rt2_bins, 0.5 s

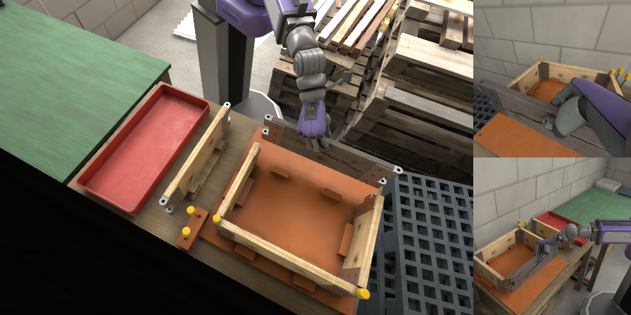R 633 -291 166, 52 26 -81, 44 -90 0, 12, tips 16 32 122, 19 60 122, 4 60 123, -12 59 119, -27 59 108. Base. Camera 716 -732 745, -33 33 -88, 65 76 3

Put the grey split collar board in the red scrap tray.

0 102 86 193 128 128 96 255 128 128 128 128 128 128 128 128 128 128 127 128 129 126 128 128 128 128
